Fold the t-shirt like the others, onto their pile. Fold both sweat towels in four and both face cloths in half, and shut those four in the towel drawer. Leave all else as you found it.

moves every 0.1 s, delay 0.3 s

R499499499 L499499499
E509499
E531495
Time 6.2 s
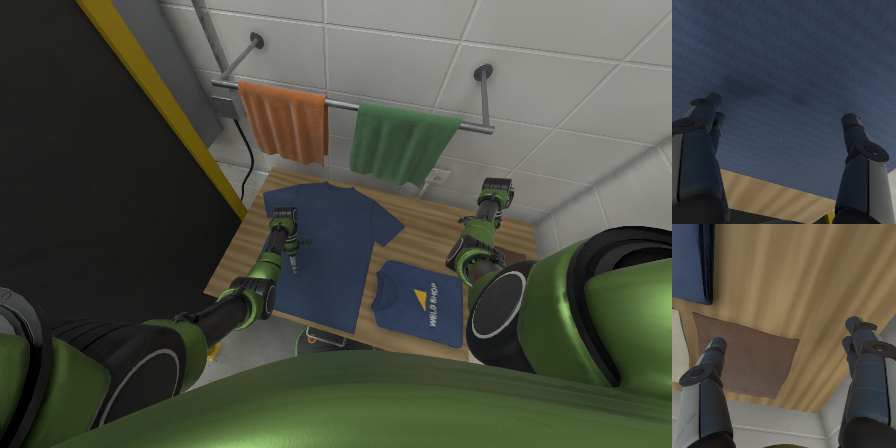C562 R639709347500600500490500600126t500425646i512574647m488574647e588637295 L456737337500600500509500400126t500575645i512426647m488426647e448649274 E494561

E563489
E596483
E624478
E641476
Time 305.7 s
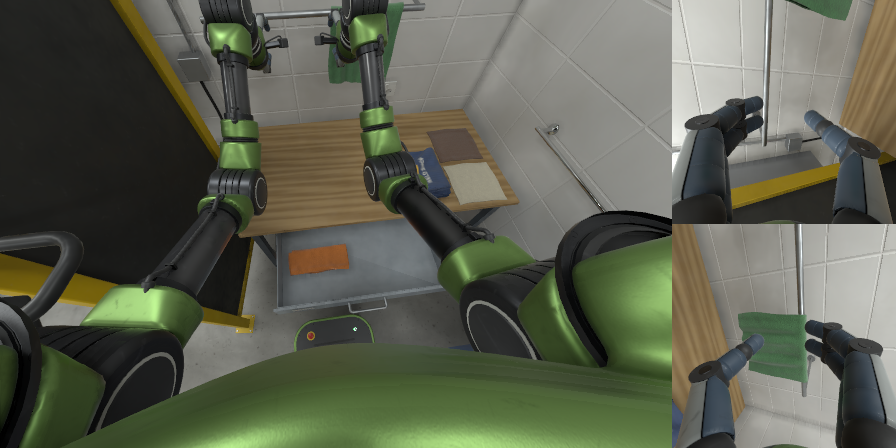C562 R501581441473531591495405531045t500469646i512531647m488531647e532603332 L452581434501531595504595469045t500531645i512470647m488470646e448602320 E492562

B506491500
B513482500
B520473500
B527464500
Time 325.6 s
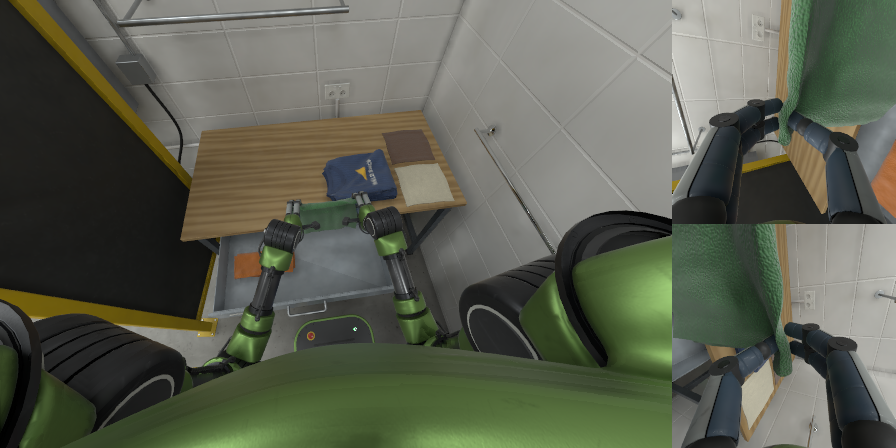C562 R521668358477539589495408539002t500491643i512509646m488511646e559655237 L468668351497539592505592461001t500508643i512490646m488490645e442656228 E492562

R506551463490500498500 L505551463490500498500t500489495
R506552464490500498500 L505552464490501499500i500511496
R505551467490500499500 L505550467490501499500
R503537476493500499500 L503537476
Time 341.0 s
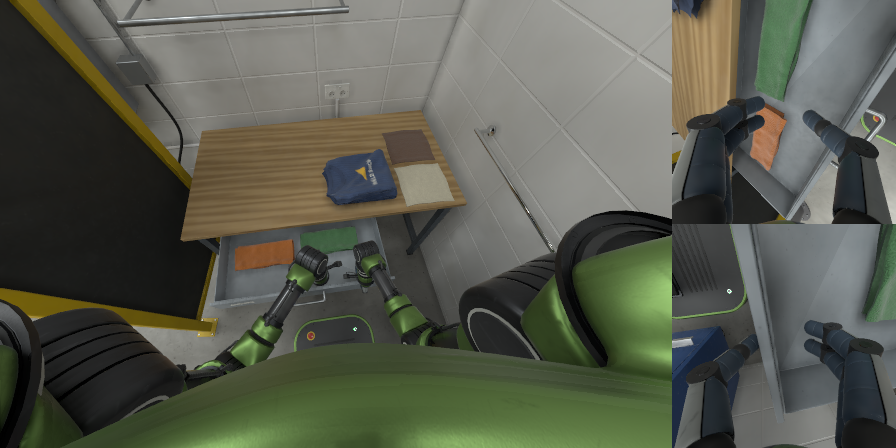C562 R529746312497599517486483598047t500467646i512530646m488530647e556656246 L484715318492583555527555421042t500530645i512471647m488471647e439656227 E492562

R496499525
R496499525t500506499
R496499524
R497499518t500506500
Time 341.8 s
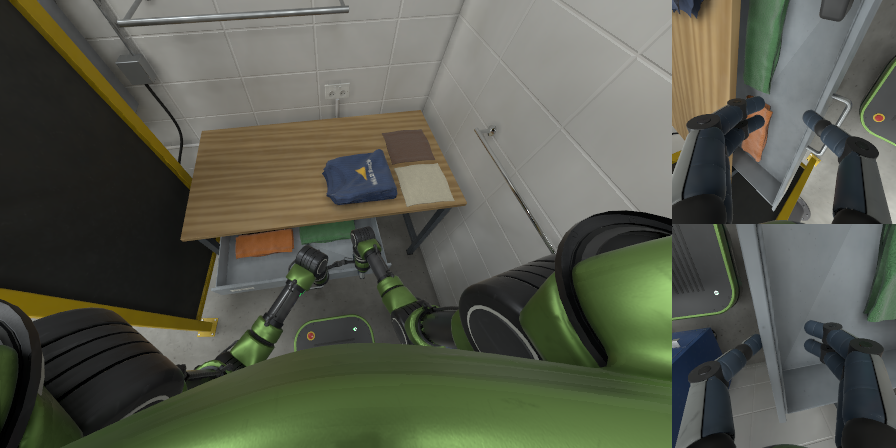C562 R527746325497599517486483598043t500470645i512530646m488530647e552656257 L484715318492583555527555421042t500530645i512471647m488471647e439656227 E492562

hold
R500497500t500503499i500499500m500499500
R502486499502500500500 L501500500
R505474498505500500500 L502499500
R509465498507500501500i500499500 L503499500
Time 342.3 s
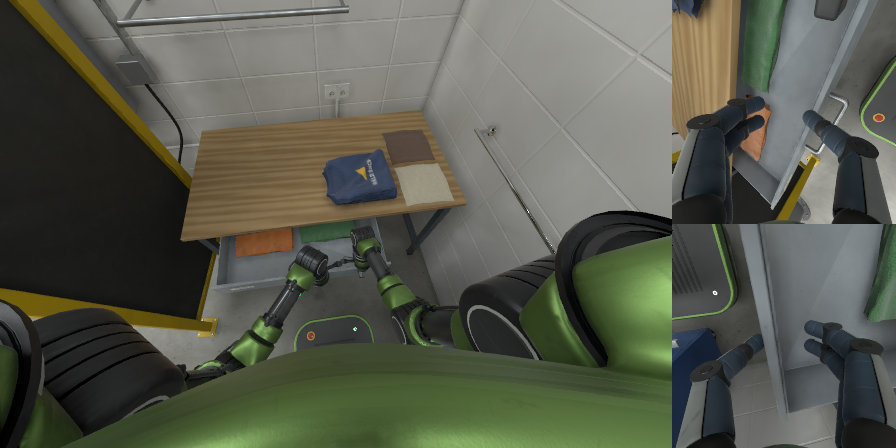C562 R527746326497598517486483597043t500470645i512530646m488530647e552656258 L484715318492583555527555421042t500530645i512471647m488471647e439656227 E492562

R512462498508499501500 L504499499
R514462500510497502500t500501500 L506500500
R516464502511495502500t500498500 L509500500
R519465506513493502500 L513499501
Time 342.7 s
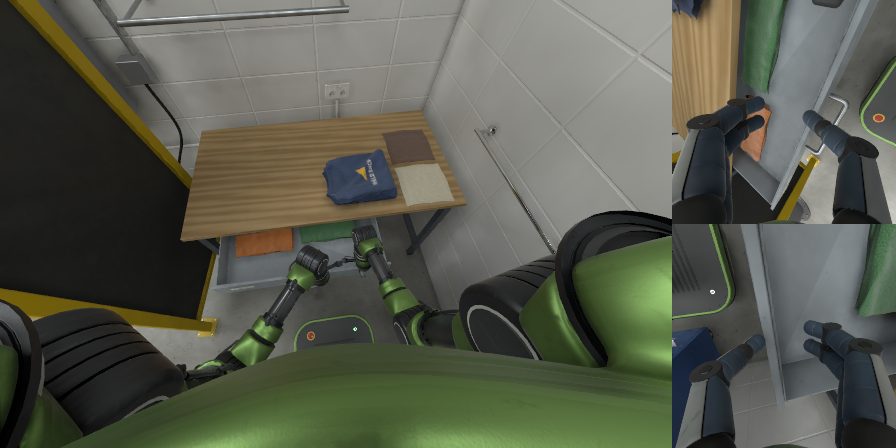C562 R528740326497598521486479597041t500471645i512530646m488529647e554656253 L485715318492583555527555421042t500530645i512471647m488471647e439656227 E492562

R521467509513492503500t500497500 L516499501
R524468512514492503500 L519499502
R526470514514492503500 L522500502
R528471517514492502500 L525499503
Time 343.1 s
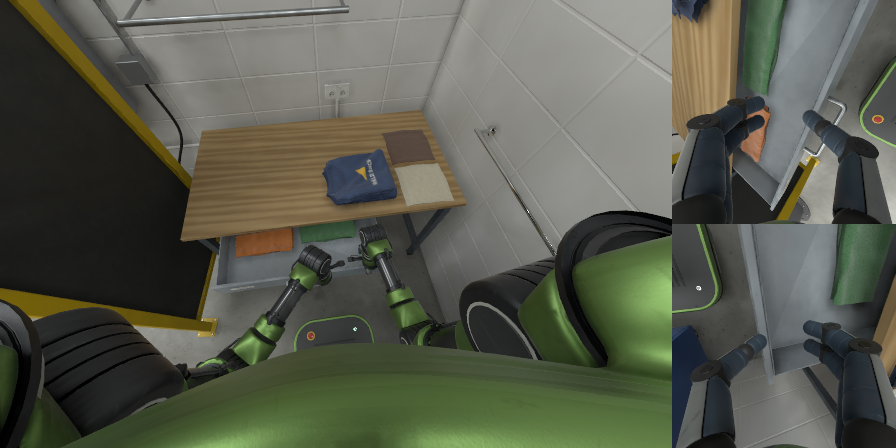C562 R532729327493595531483468593041t500471645i512529646m488529647e556656244 L487715318492583555527555421042t500530645i512471647m488471647e440656229 E492562

R528474518513492502500 L526499503
R521481514510494501500 L520499502
R513489508
hold
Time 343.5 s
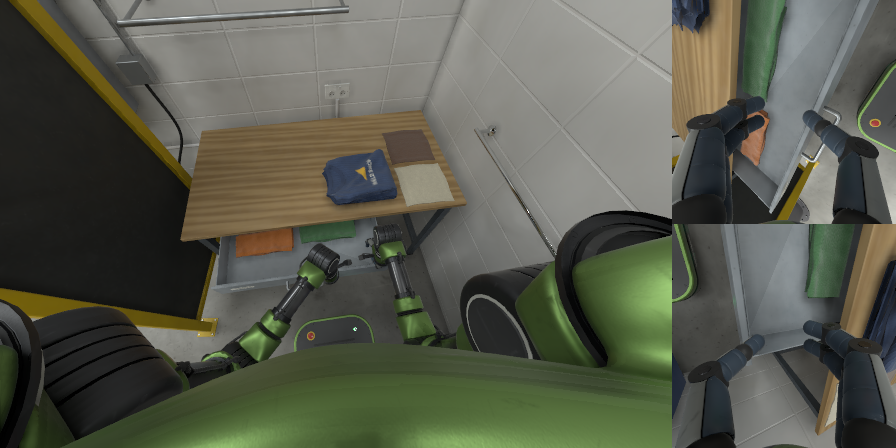C562 R540719332486589544476454586042t500470645i512529646m488529647e556655238 L494715319492583555527555421042t500530645i512471647m488471647e442656233 E492562

R501498500501500500500
hold
hold
hold
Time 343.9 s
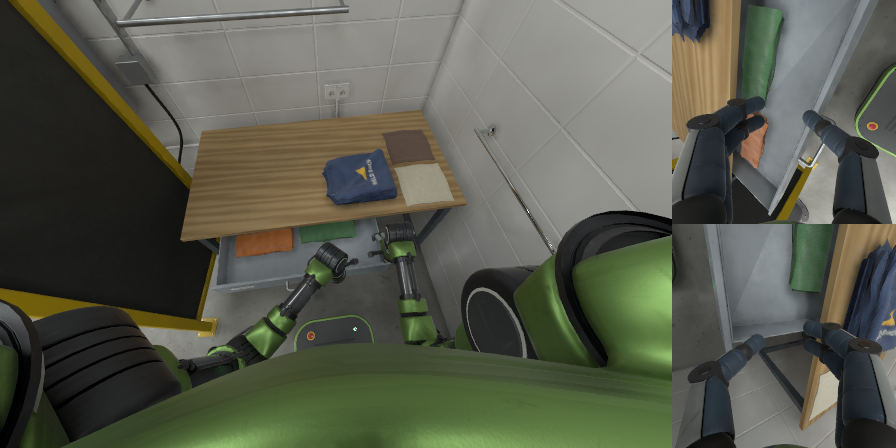C562 R545714336483585550472447580042t500470645i512529646m488529647e555655236 L499714320492583555527555421042t500530645i512471647m488471647e444656235 E492562

hold
R500497499 L500497499
R500490499e500491501 L500491499e501491501
R500481499e500482501 L500482499e501482501
R500472499e500474501 L500473499e501474501
R500468499e500471501 L499468499e501471501
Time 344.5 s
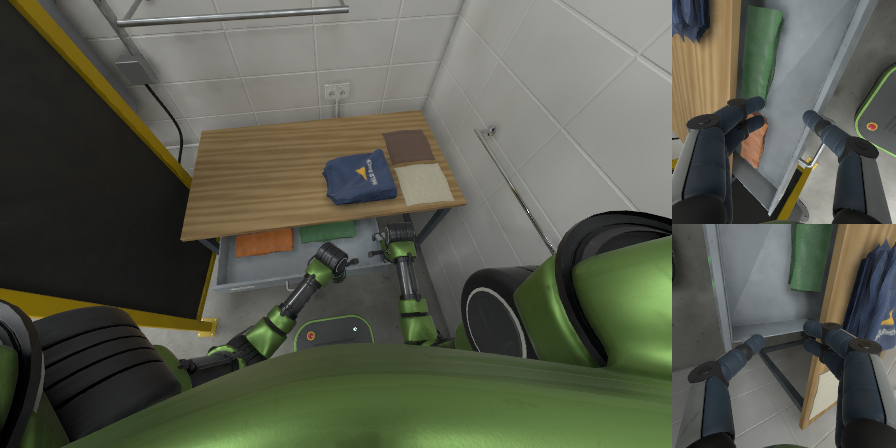C562 R545714336483585550472447580042t500470645i512529646m488529647e555655236 L499714320492583555527555421042t500530645i512471647m488471647e444656235 E492562

R500468499e500471501 L499467499e500471501
R500472499e500471501 L499472499e500471501
R500481499e500478501 L500481499e501478501
hold
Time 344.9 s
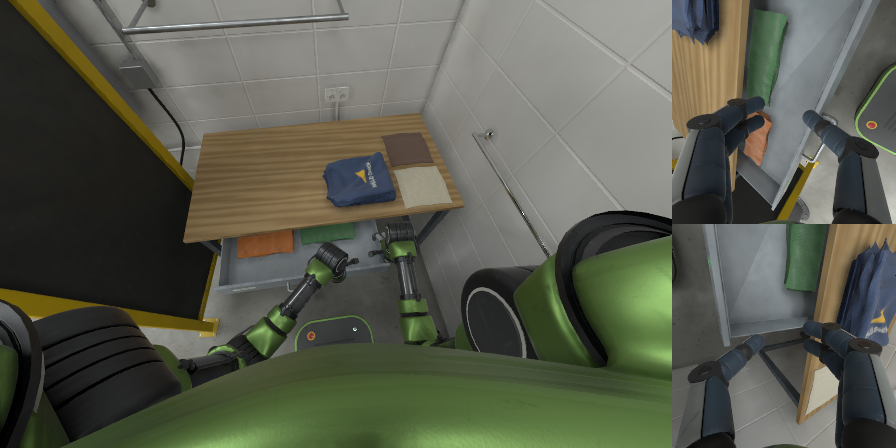C562 R545713336483585550472447580042t500470645i512529646m488529647e555654236 L499714320492583555527555421042t500530645i512471647m488471647e444655236 E492562

L500496499
hold
R499499499
hold
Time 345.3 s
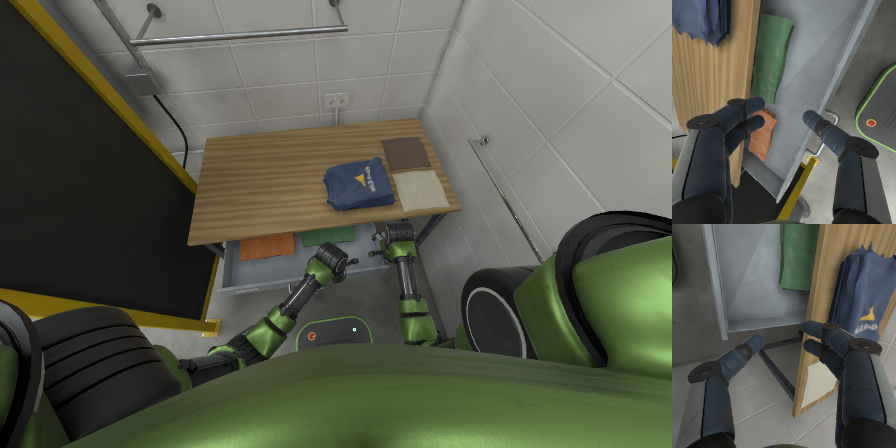C562 R546714336483585550472447580042t500470645i512529646m488529647e555655236 L499715320492583555527555421042t500530645i512471647m488471647e444656236 E492562

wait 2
B503500500
R500499499 B510499499
B520498498
L500501502499500500500 B530498497
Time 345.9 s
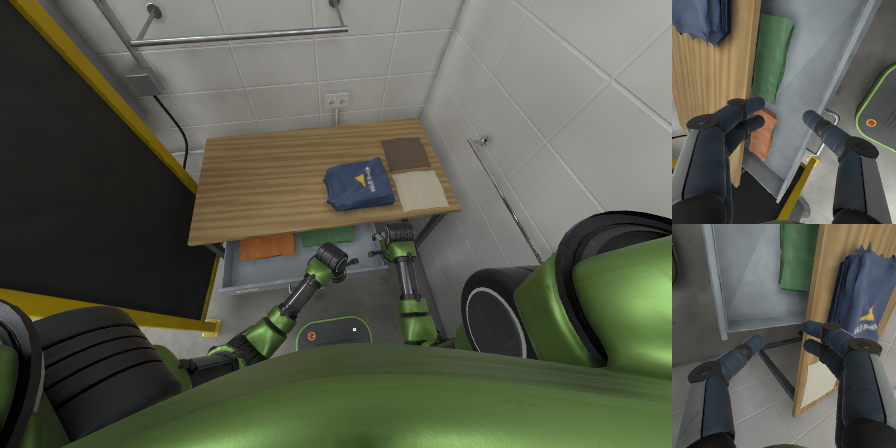C562 R545714336483585550472447580042t500470645i512529646m488529647e555655236 L499714320492583555527555421042t500530645i512471647m488471647e444656236 E492562

B538497496
B545496496
B551496495
B556496495
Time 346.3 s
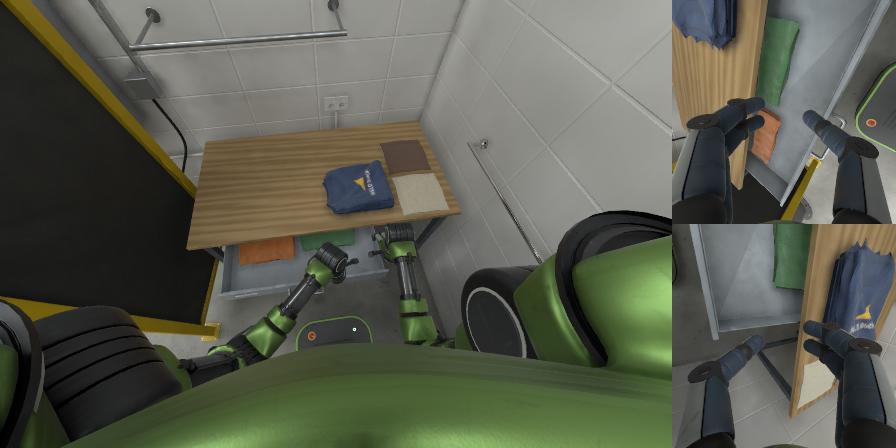C562 R545714337483584551473446580042t500470645i512529646m488529647e555655240 L499714321492583555527555421042t500530645i512471647m488471647e444656240 E492562

B559495495
B560495494
B559495494
B558496494
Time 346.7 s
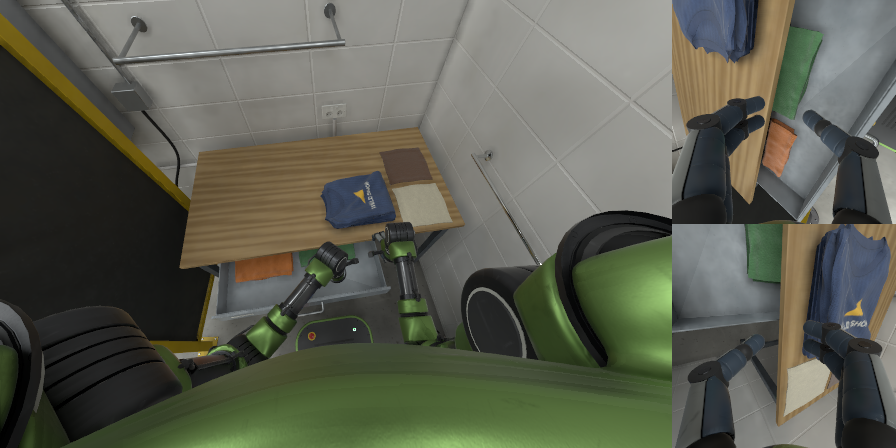C562 R545714336483585551472447580042t500470645i512529646m488529647e555655239 L499714320492583555527555421042t500530645i512471647m488471647e444656239 E492562

B555496495
B549496495
B543496496
B536497497
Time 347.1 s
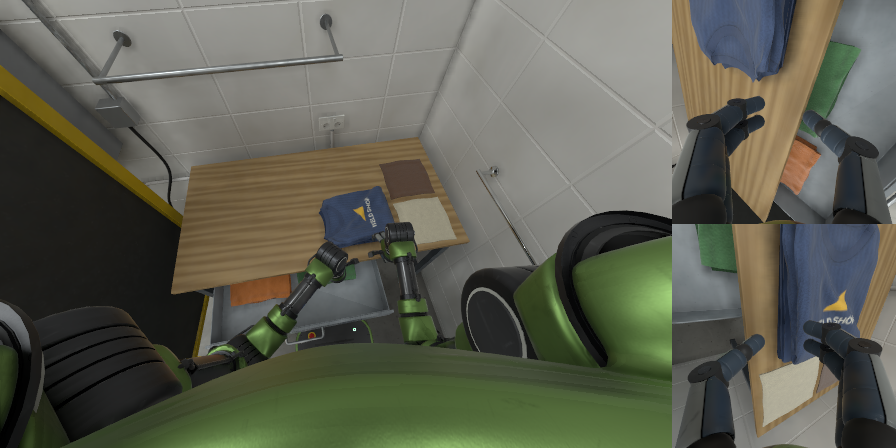C562 R545714336483585550473447580042t500470645i512529646m488529647e555655238 L499715319492584554527554421042t500530645i512471647m488471647e444656238 E492562

B527498498
B517499498
B508499499
B503496499
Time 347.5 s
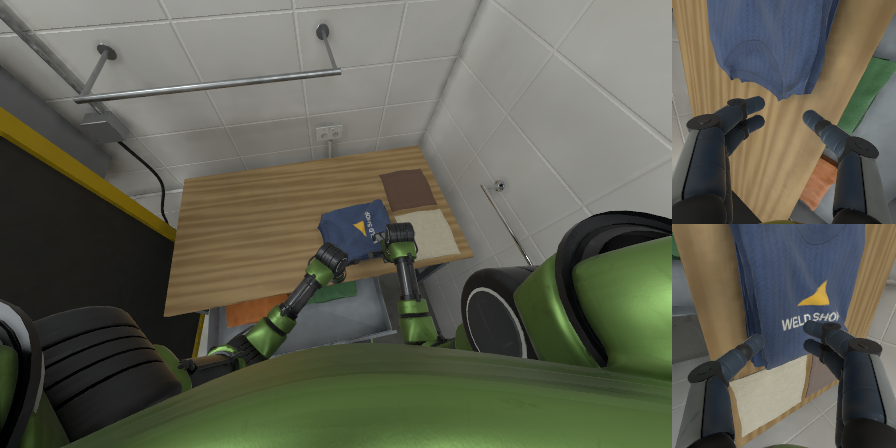C562 R545714335483585550472447580042t500470645i512529646m488529647e555655235 L499715319492584554527554421042t500530645i512471647m488471647e444656235 E492562

B503488497
B506478495
B510467492
B513458490
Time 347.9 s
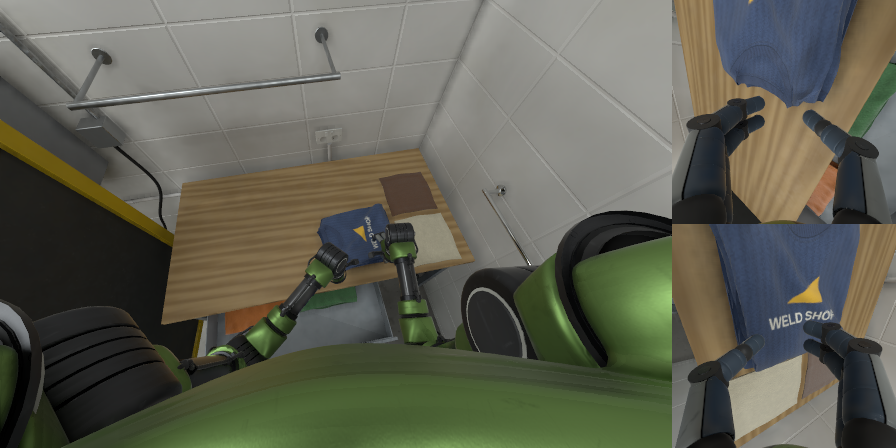C562 R546714335483585550472447580042t500470645i512529646m488529647e556655234 L499714319492583555527554421042t500530645i512471647m488471647e445656235 E492562

B515450488
B516445487
L500499498 B517441486
B518439485
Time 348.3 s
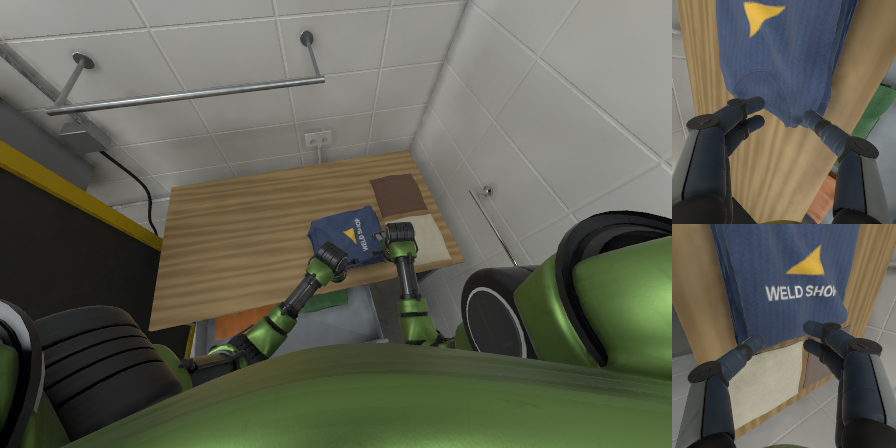C562 R547714337483585551472447580042t500470645i512529646m488529647e557655237 L500714320493583555528555421042t500530645i512471647m488471647e447656237 E492562

B518438485
B517438485
B517441486
B516446487
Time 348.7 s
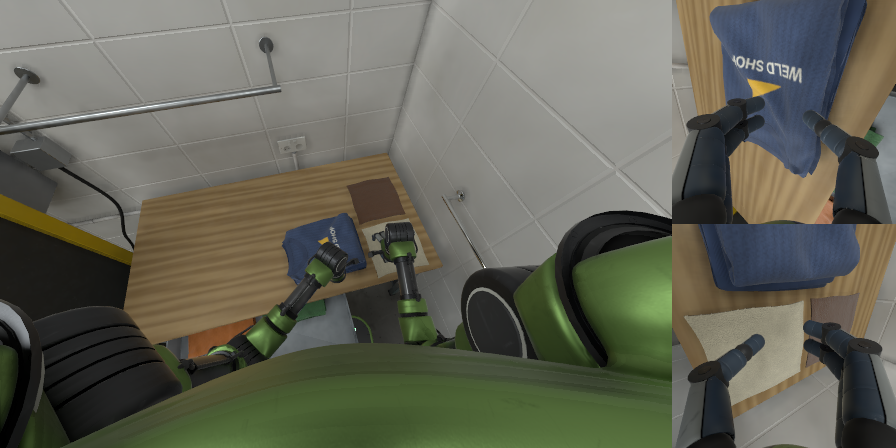C562 R545714336483585550472447580042t500470645i512529646m488529647e558655237 L499714320492583555527554421042t500530645i512471647m488471647e448656237 E492562

B514452489
B512460491
B509469493
B506479494
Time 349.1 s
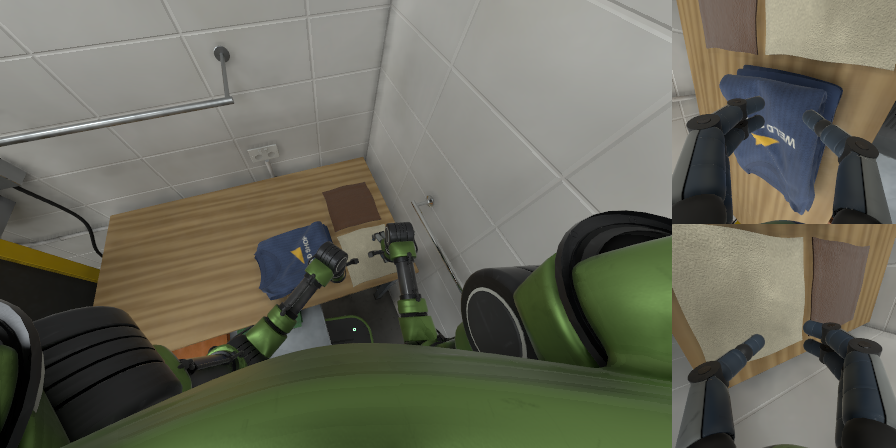C562 R545715336483585550473447580042t500470645i512529646m488529647e554655235 L498714319492583554527554421042t500530645i512471647m488471647e443656235 E492562

B503489497
hold
hold
hold
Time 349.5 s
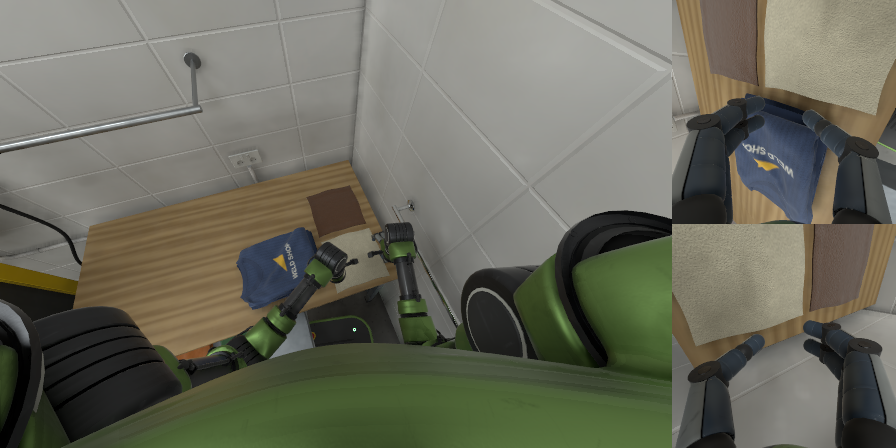C562 R544714335483585550473447580042t500470645i512529646m488529647e554655235 L498714319492583554527554421042t500530645i512471647m488471647e443656235 E492562

hold
hold
hold
hold
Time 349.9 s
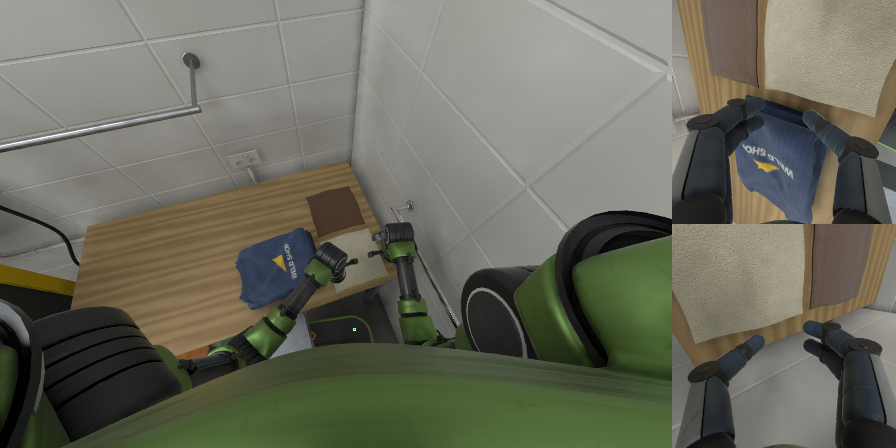C562 R546714336483585551472447580042t500470645i512529646m488529647e556655236 L499714320492583555527554421042t500530645i512471647m488471647e445656236 E492562

hold
hold
R499510504495500498500 L499510504495500498500
R500521509490500497500 L500521509490500497500
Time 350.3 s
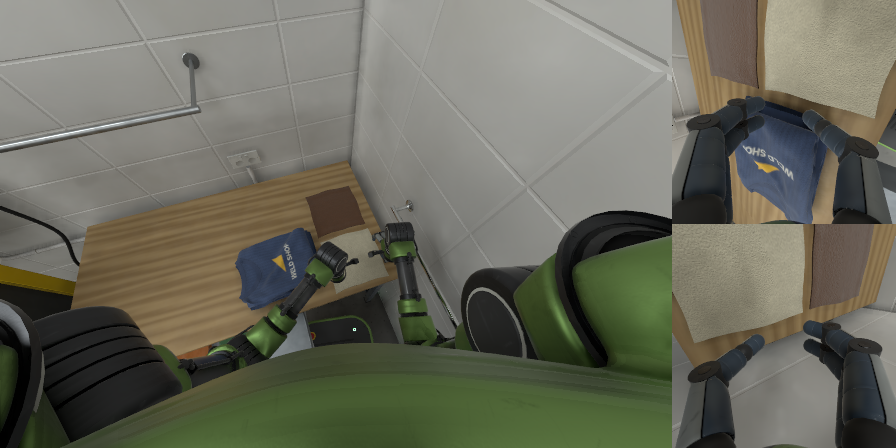C562 R545714336483585550473447580042t500470645i512529646m488529647e555655236 L499714320492583555527554421042t500530645i512471647m488471647e444656236 E492562

R501529513486500495500 L500529514486500495500
R501532514484500495500 L500533515485500495500
R500533513483500494500 L499533514484501494500
R499533510483501494500 L498533511484501494500
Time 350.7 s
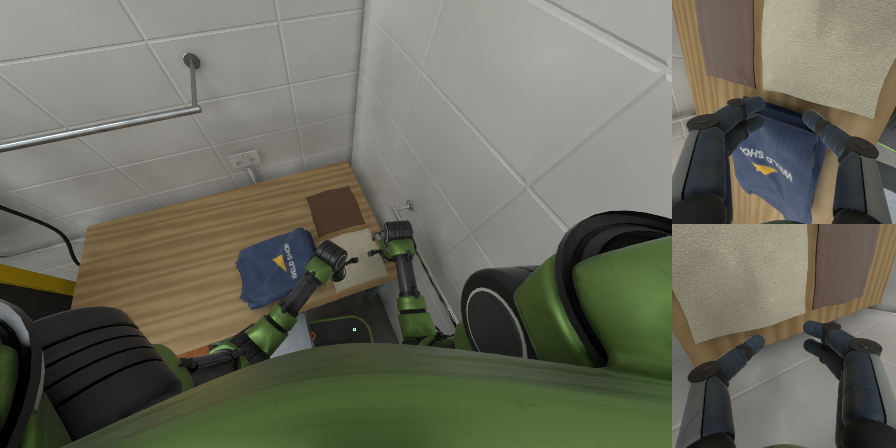C562 R546717337484587547472450582043t500470645i512529646m488529647e555655240 L499717321493586551528551419042t500530645i512471647m488471647e446656238 E492562

R498532507483501494500 L498532509484501494500
R498531505483500494500 L497532507484500494500
R498531504483500494500 L498532506483500494500
R498532503484500494500 L498532505483500494500
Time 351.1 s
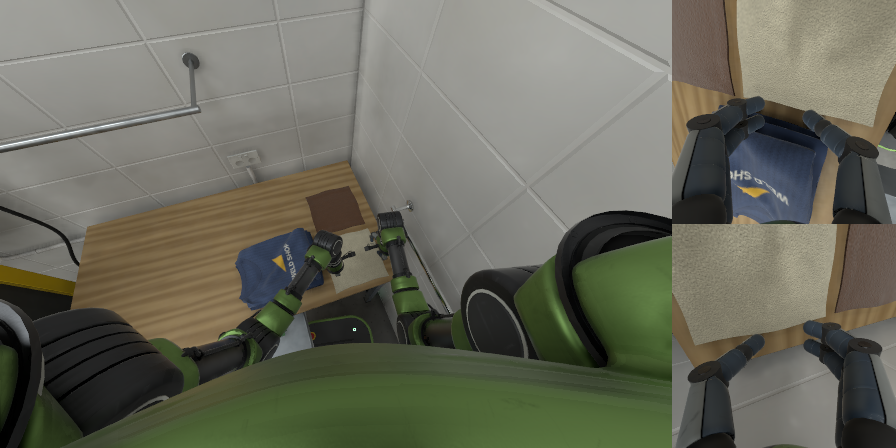C562 R546728341489594531470467589042t500470645i512529646m488529647e554656254 L499728325499593536530535411042t500530645i512471647m488471647e451655246 E492562

R499533503485500495500 L498533504485500495500
R499532501487500496500 L498532502487500495500
R499523500491500497500 L499523500491500497500
L499512499
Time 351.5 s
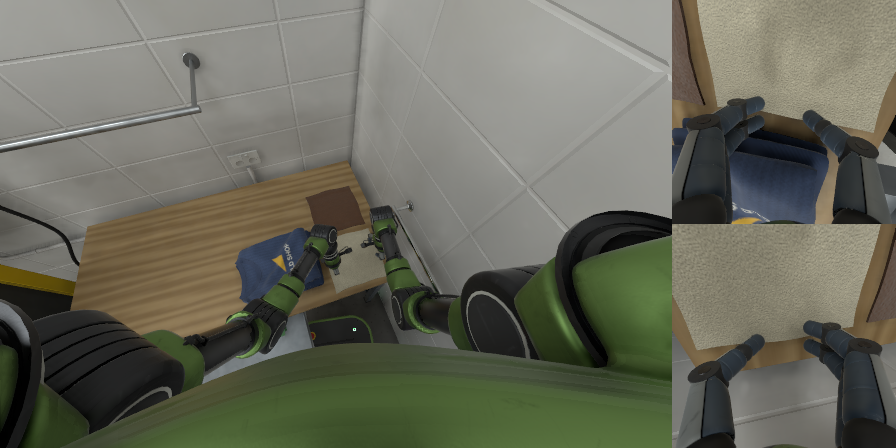C562 R545740342497599511468488594042t500470645i512529646m488529647e551653273 L499740327506598516531514406042t500530645i512471647m488471647e457652262 E492562

hold
hold
R500499498
hold
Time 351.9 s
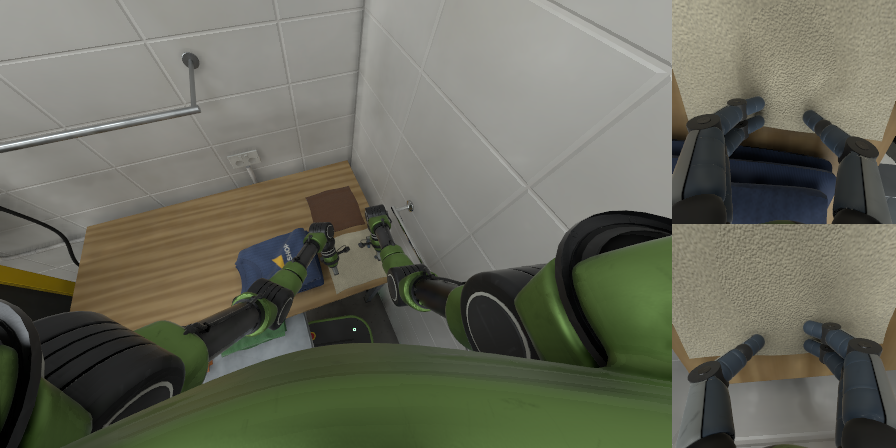C562 R545747342500600501468499595042t500470645i512529646m488529647e550651281 L498747326509599507532504405042t500530645i512471647m488471647e459649269 E492562

hold
R500501500 L500501499t500501500
R500502499 L500502499
R499502499 L500502499
